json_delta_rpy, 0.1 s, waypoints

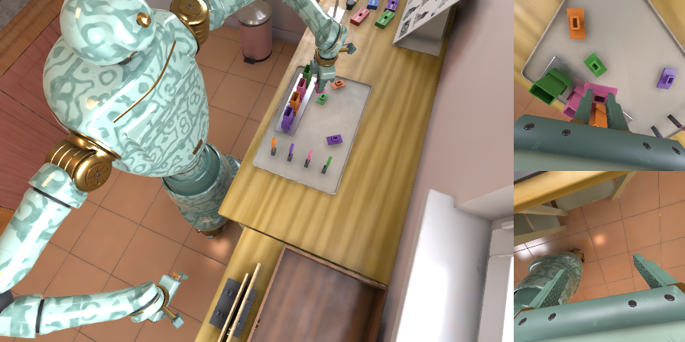R 309 -450 794, 0 0 -100, 0 -100 0, 110. L 444 396 902, 0 0 -100, 53 -85 0, 23. Base. Camera 575 -253 1696, -22 30 -93, 89 44 -7

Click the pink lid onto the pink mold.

{"right": {"position": {"x": -0.2, "y": -0.7, "z": 1.1}}, "left": {"position": {"x": -43.2, "y": -0.9, "z": 12.8}, "rotation": {"roll": -0.4, "pitch": -0.2, "yaw": -17.7}, "grip": 0.15}, "base": {"forward": 0.1, "left": -0.3, "turn_left": 0.0}}
